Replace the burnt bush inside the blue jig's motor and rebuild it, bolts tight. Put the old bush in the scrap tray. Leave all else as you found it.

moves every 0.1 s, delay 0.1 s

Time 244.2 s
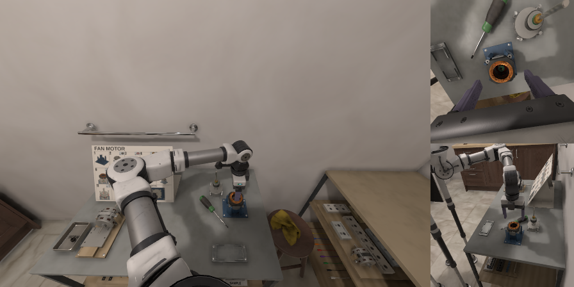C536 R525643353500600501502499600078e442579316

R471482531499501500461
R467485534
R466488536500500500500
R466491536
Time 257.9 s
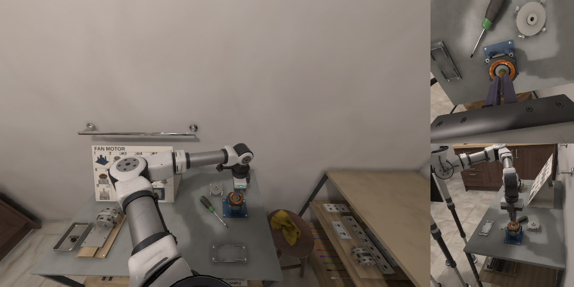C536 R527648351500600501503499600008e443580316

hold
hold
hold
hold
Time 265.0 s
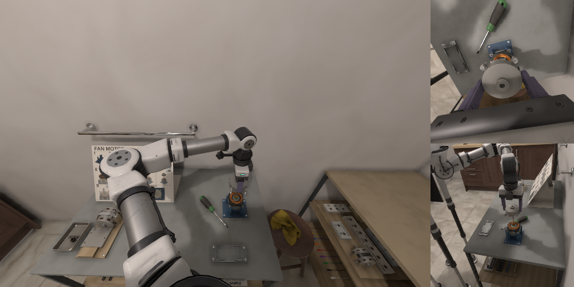C536 R527630351501600501503499600074e443572315

hold
R500513500
R501524500
R501522500
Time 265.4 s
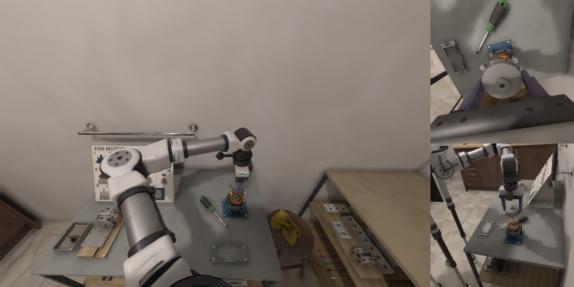C536 R527632351500600501503499600074e443572315

R500512500
R500507500
R500507500
R500505500
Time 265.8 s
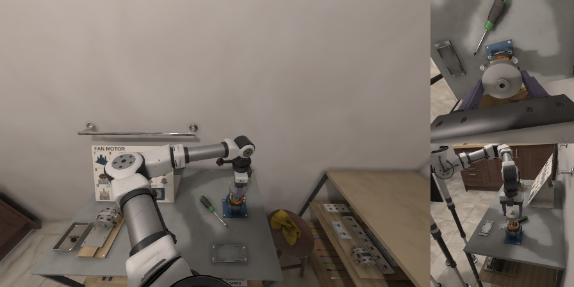C536 R527639351500600501503499600074e443576316

hold
hold
R500510500
R500520500
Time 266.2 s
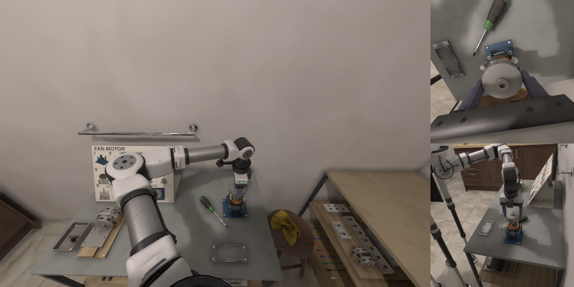C536 R527641351500600501503499600074e443576316

R499525500
R499523500
R500519500
R500513500
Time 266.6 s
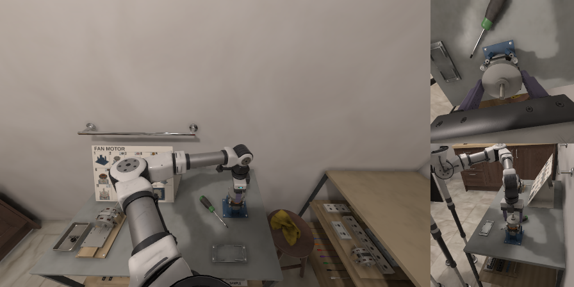C536 R527650351500600501503499600074e443581316

R500508501
R500506500
R500505500
R500504500
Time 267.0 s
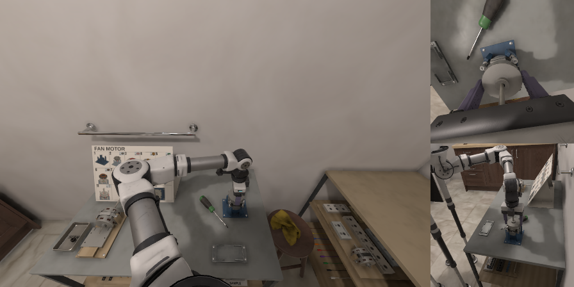C536 R527655351500600501503499600074e444583317

hold
R499504500
hold
hold
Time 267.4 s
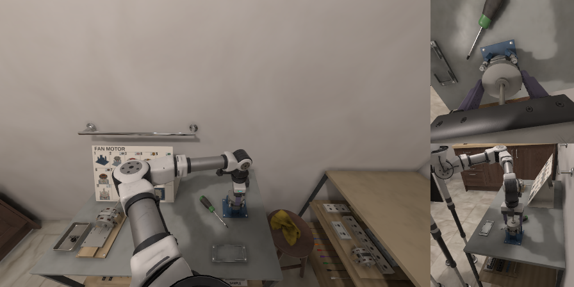C536 R527655352501600501503499600074e443583317

R499501500
R499499501
R499498501
R499498502
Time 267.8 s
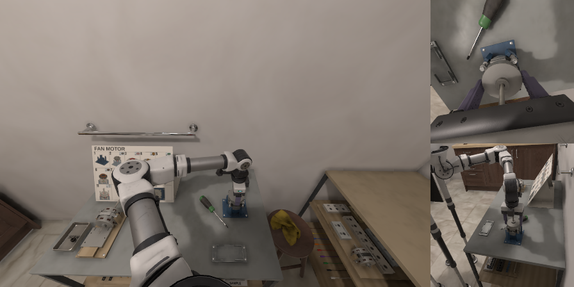C536 R527655351501600501503499600074e443583316

R499499502
R500501501
R500503501
R499504501
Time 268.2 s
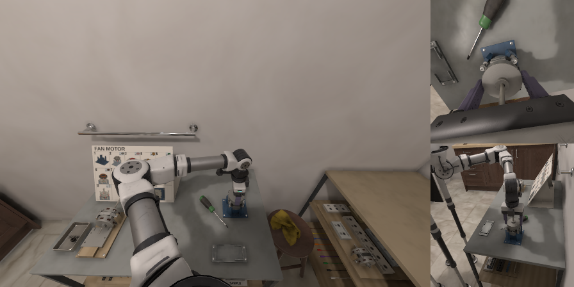C536 R527655352500600501503499600074e443583317

hold
hold
R499501501
R499499501
R499498502
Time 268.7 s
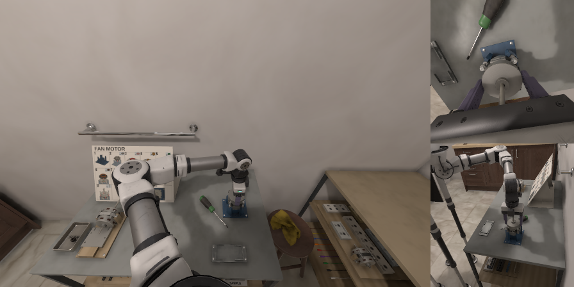C536 R527655352501600501503499600074e443583317

hold
R499499502
R499501502
R499502502
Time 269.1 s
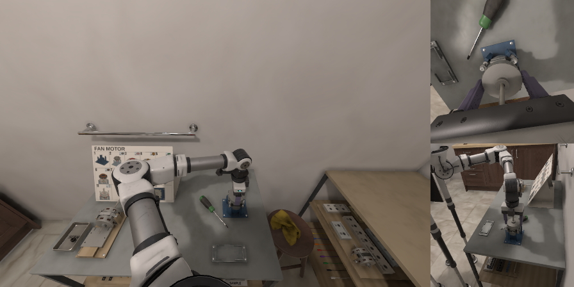C536 R527654352501600500503500600074e443583316

R499504502
hold
hold
R499501502501500500521
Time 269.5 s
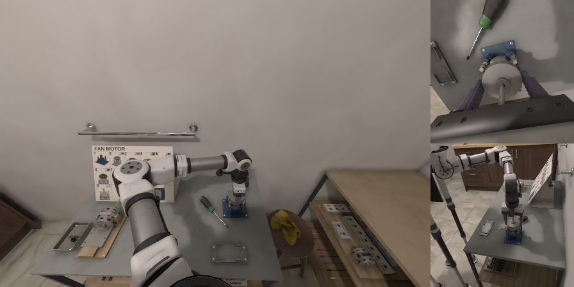C536 R527655352501600500503500600074e444583317

hold
hold
hold
hold
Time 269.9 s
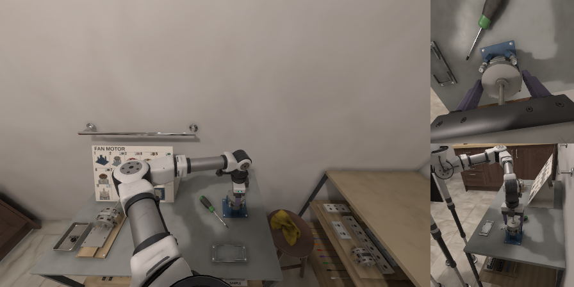C536 R527655352500600501503499600086e443583316

hold
R500497500500500500465
R499482500
R497467500500502500500
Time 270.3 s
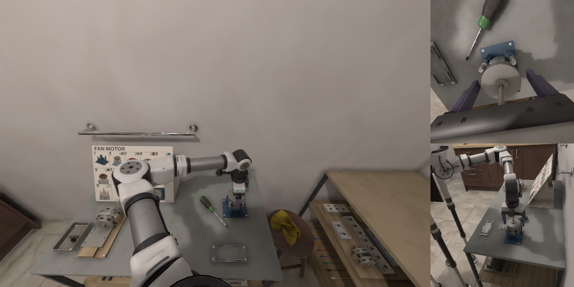C536 R527655352500600501503499600095e443583316

R490470501500506500500
R480485503500511500500
R469504506499517500500
R461517507499522500500
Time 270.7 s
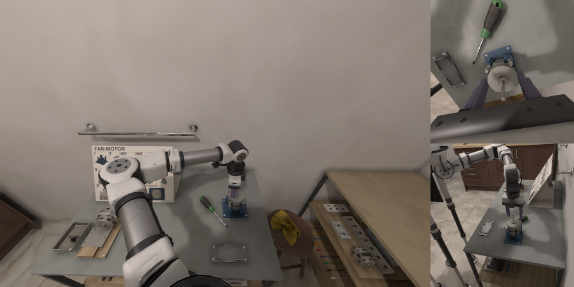C536 R521645353501600501514498599060e440578313

R458523507500523500500
R458524508501523500500e479515479
R458524507500524500500
R458524508500524500500
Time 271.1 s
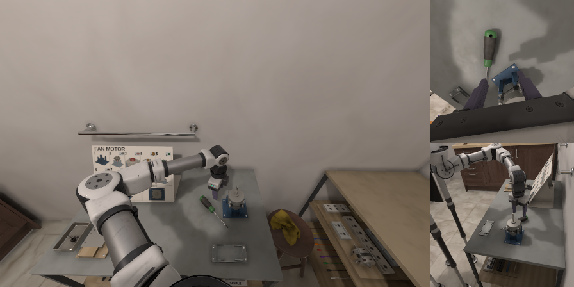C536 R503655356501600501546499589060e430583305

R459524508500523500500
R462521507500520500500
R475514504501513500500
R489506502501506501500
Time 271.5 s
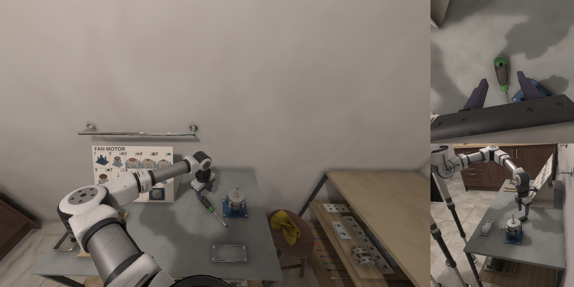C536 R488663359501600500569499572060e424587297

R498501500500502501500
R500500500
hold
hold
R502510502500501500490
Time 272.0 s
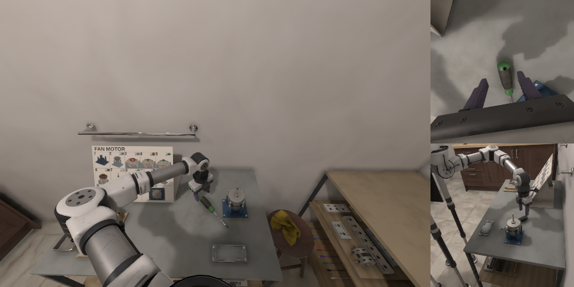C536 R485665360500600501573499568060e423587296

R503521504500502500500
R502526503500502500500
R501524502
R501522500
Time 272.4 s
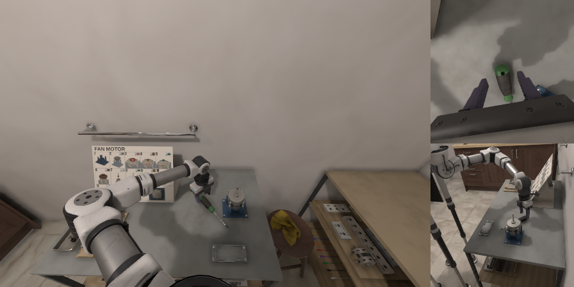C536 R486672361500600501574500567060e424591297

R500520500500501500460
R500513500500501500460
R500505500501500500464
hold
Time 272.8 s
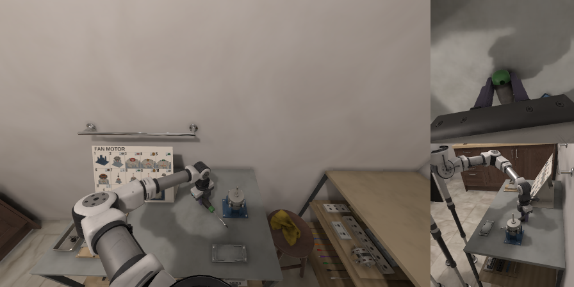C536 R486679361500600500575500566033e425595298

R500500500
R501490500
R503476500
R509461501499501500500e500485502
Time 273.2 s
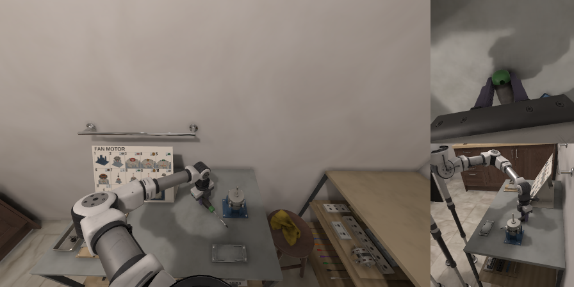C536 R487678361500600501575499566032e425594298

R515453502e505481508
R520452503499502500500
R521453503499502500500
R523454505499502500500
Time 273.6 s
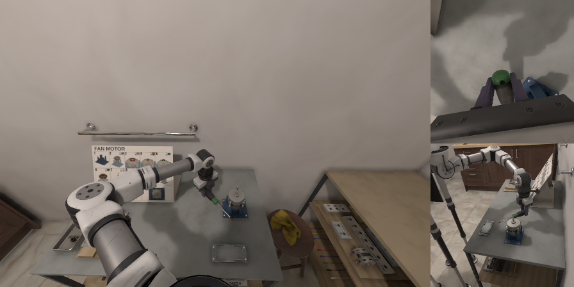C536 R492660361500600501576500565032e426585300

R525455507501503501500
R527456510505506504500
R528457512508509506500
R529460515510510507500
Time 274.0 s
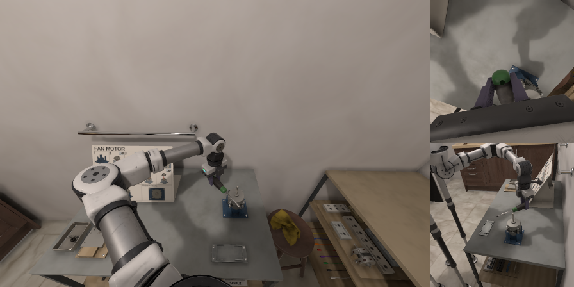C536 R502641364498600503579500561032e432575306

R531466517511510507500
R534475521513510506500
R537485526516511507500
R537498532519512508500
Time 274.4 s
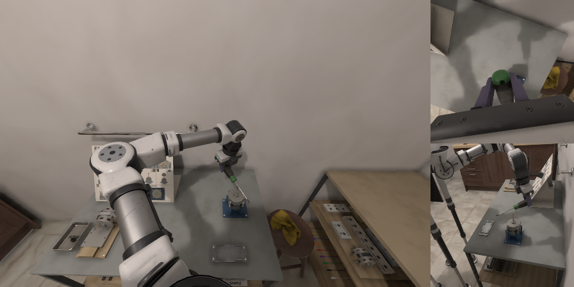C536 R516626371489597520587499549032e443564313

R537508535522514509500
R536515536523514508500
R535519535521513507500
R535522534514510505500
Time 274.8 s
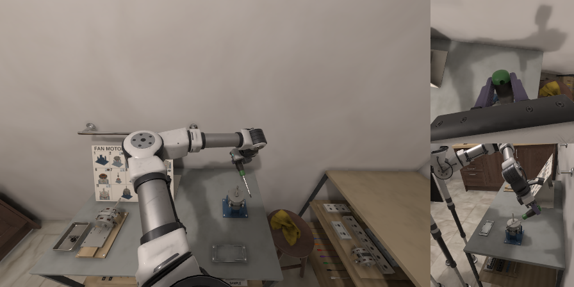C536 R532628385485585550595499532032e457562322

R534522529510505503500
R525509504518502505500e525509511
R514494476529501508500e520499506
R510487457535500509500
